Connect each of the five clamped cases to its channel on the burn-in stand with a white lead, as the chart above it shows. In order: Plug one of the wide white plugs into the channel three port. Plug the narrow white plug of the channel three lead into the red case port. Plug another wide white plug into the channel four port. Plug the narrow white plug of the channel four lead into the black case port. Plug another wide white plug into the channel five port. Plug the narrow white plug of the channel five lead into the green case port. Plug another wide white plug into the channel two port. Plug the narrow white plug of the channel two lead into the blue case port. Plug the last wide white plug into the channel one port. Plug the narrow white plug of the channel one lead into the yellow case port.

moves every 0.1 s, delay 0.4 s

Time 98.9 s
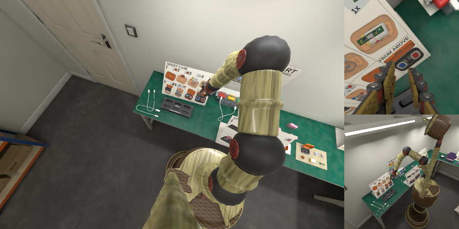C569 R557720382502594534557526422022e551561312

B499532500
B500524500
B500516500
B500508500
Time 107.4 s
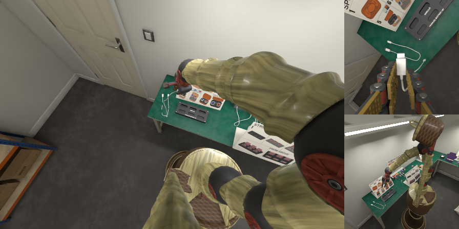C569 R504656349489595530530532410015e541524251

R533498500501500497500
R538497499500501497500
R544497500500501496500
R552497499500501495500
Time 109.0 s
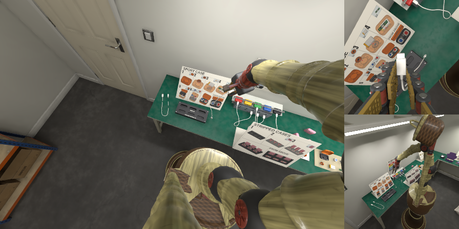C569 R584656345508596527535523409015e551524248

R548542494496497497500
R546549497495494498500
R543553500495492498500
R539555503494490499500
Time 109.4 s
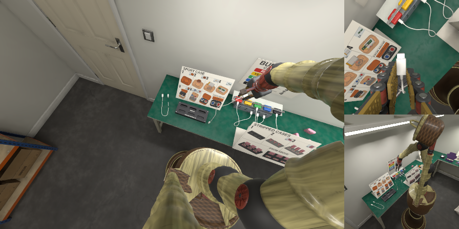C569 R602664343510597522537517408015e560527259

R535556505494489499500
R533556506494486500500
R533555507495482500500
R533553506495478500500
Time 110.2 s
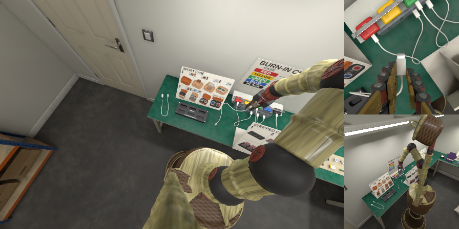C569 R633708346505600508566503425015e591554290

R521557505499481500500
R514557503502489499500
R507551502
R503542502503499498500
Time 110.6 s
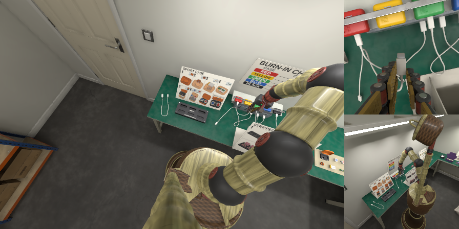C569 R646732349500600501592501460015e605574300

R500535502
R500527503
R501517507
R502507508
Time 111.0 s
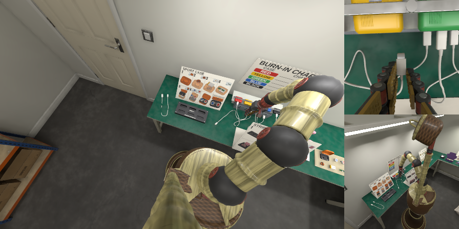C569 R650750350501600503594501465015e612592305

R501501505
R499499501
hold
hold
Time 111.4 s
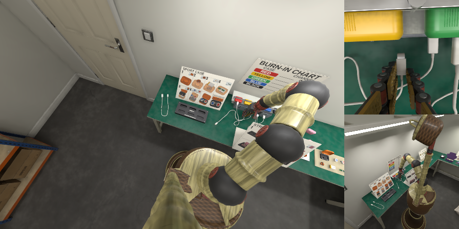C569 R651759352501600504594500465015e613600307

hold
hold
R497499501
hold
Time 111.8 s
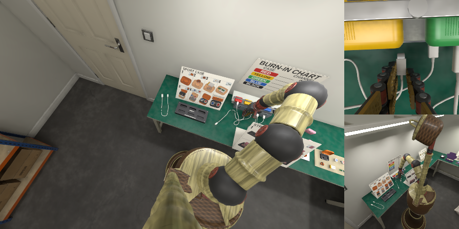C569 R651759353501600504594500465015e613600308

hold
hold
hold
hold
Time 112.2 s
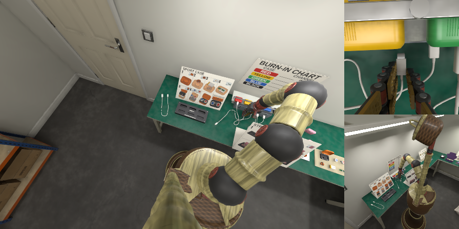C569 R650759353501600504594500465015e613600308

R501497503
R502496507
R502497508
R501498506
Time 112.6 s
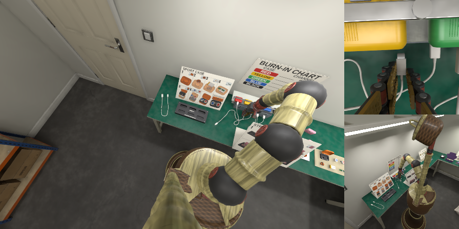C569 R650759353501600504594500465015e613600308

hold
R500497500
hold
hold
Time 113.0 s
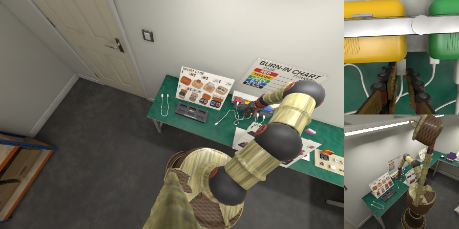C569 R652759356501600504594500465015e613601309

hold
hold
hold
R499498501
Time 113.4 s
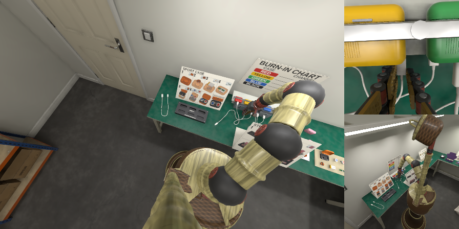C569 R652759356501600504594500465015e613601309

R499498502
R500498503
R500499504
R501498504
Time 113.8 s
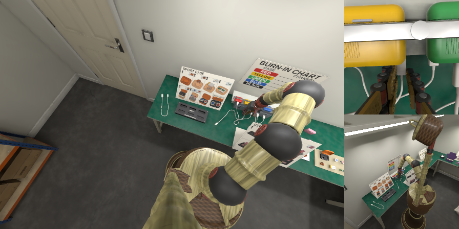C569 R652759356501600504594500465015e613601309

R501498504
R501497505
R502497507
R502497508
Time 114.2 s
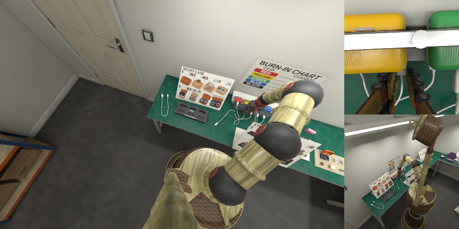C569 R652759358501600504594500465015e613602310

R503496509
R504496510
R504495511
R504495510
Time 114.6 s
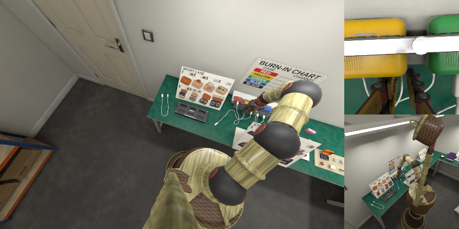C569 R653759359501600503594500465015e613603311

R503496508
R502497505
R501498502
R500498500
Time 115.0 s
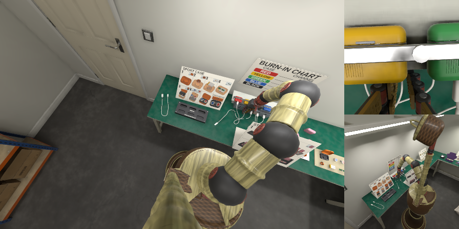C569 R653759361500600502594500465015e613604312

R499499498
hold
hold
R498498498500500500511
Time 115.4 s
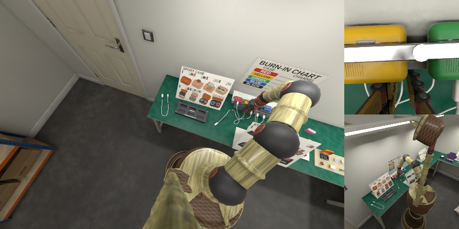C569 R653759360501600504594500465015e613603311

hold
hold
hold
hold
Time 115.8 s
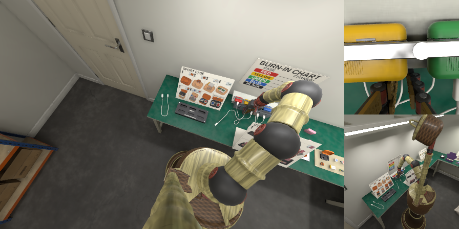C569 R653759359501600505594500465015e613603310

hold
R499496499
R498486497500499500500
R496476494500497499500
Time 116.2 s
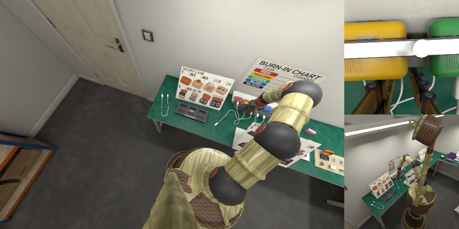C569 R653759359501600504594500465026e613603310

R491474491501489498500
R486480489501480498500
R482485489500473497500
R481487489500469497524
R480488489500467496500
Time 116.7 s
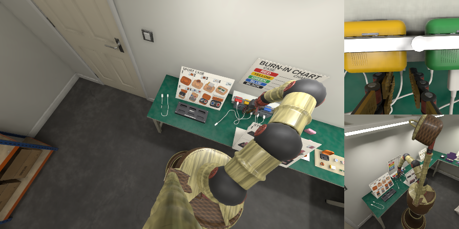C569 R652753357502600505595499468026e611595307

R480488489500466496500
R479488489500466496500
R478488489499466496500
R475489488499466496500
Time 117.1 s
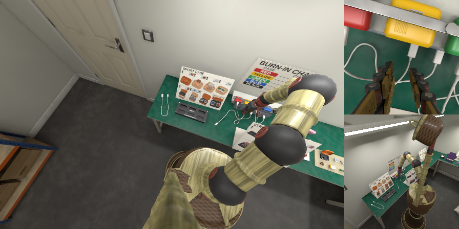C569 R645747353504600507600495507026e607587305

R472490488499466496500
R467492488499467496500
R462493489498467496500
R456496489498466497500
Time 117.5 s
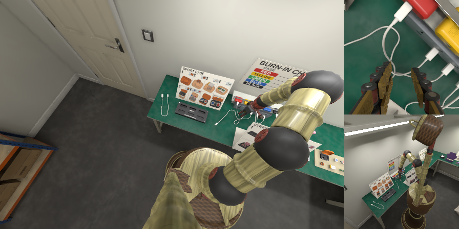C569 R637743349507599509585490552041e602580303

R454497490497466498500
R457498490496467499500
R464498492496467499500
R470498492495467500500
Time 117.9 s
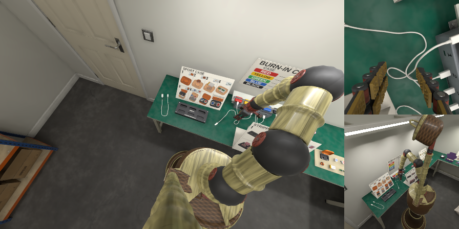C569 R622740344508599511546487588050e594574303

R474498493495467501500
R477497494495467501500
R478498494495467501500
R480501494495468501500
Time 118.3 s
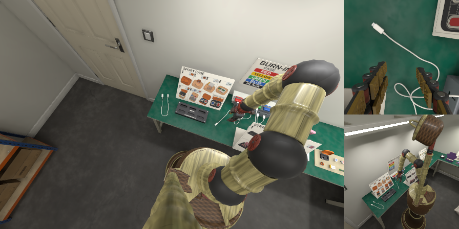C569 R608740340506599509506491599050e587572305

R482507494496471502500
R488515495498480502500
R494519497499490501500
R498514498
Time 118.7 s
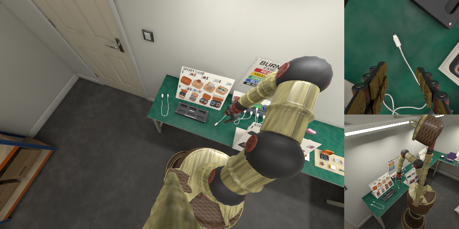C569 R598740338502600503460498592050e582571307

hold
hold
hold
hold
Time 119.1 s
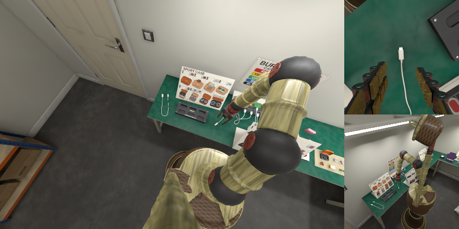C569 R594746337500600500439500579050e583577310

hold
R502499499
hold
hold
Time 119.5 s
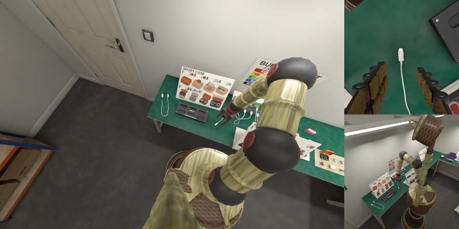C569 R594747337500600500439500579050e583577310

hold
R500512499500499500474
R500525499
R500533499
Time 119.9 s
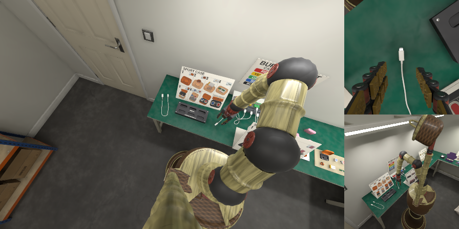C569 R595747337500600500439500580050e583577310

R501529500
R500524499
R500517498
R499513498
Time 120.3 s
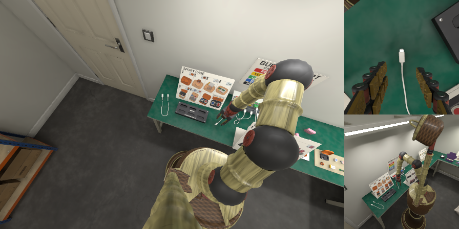C569 R595755337500600500439500579046e585584314

R500511499
R500507499
hold
R500502499500500500476
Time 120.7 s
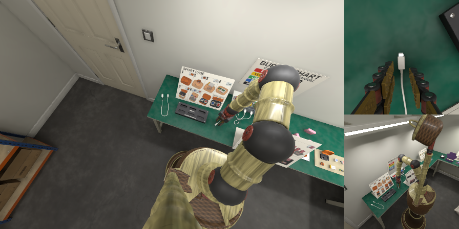C569 R594764336500600500439500579024e586592316

hold
Re504503506
hold
hold
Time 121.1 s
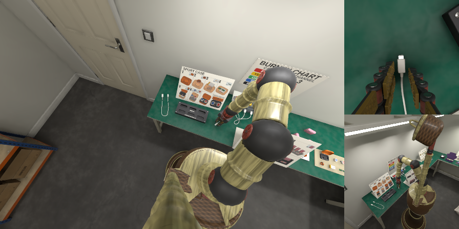C569 R595766337500600500439500579024e586594318

hold
hold
hold
hold
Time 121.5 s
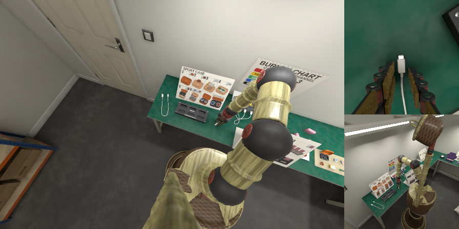C569 R595766337500600500439500579022e587594318

hold
hold
R501501498500500500500
hold
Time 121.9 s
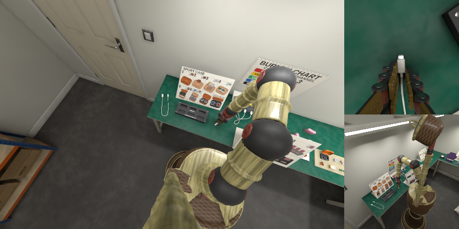C569 R595766337500600500439500579012e587594318

hold
R501486498
R503472499501503500500
R512464503503512499500
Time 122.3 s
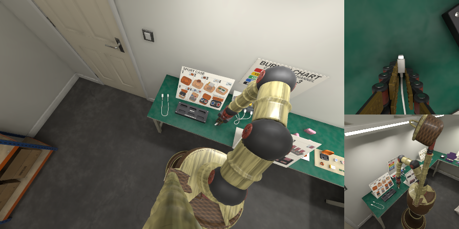C569 R595766337500600500438500579011e587594318

R520468504505522498500
R528473507507529498500
R532478509509532498500
R533480510510533498500
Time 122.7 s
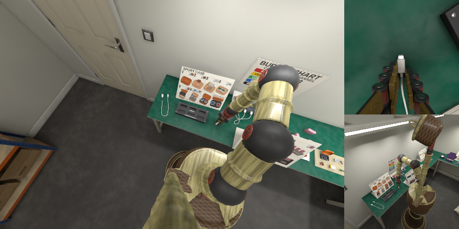C569 R595759337500600501441499581011e586586314

R533481509510533499500
R535480507509533499500
R537481505509533500500
R540483502509533501500
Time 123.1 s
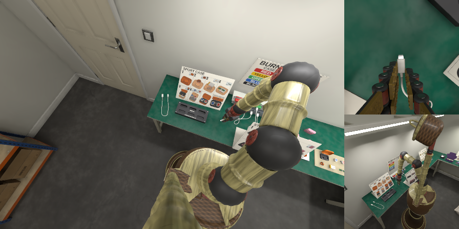C569 R608748342506599512483489598011e590579308

R543484501508533502500
R547483500507534503500e523494494
R550484498506534504500
R552486496505534505500
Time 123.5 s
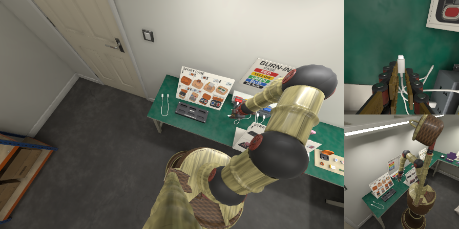C569 R621742345513597519524479595011e593575301

R552487494504534506500
R549489493502534507500
R547490494501534507500
R544491495499533508500
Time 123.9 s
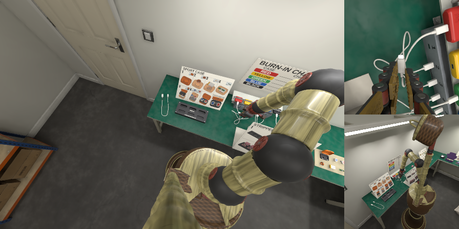C569 R640736346517596521565473571011e602573297

R540492496498533509500
R537493497497533510500
R535494497496533510500
R532496496495530509500
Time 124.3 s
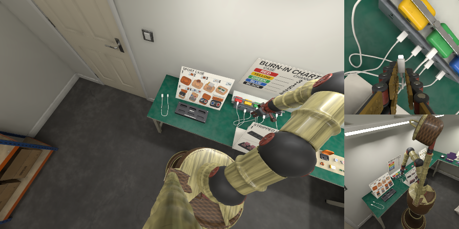C569 R659732344515598516593480532011e611574295

R527500497495526507500
R518511498496518504500
R510520501498510502500
R504520505500504500500
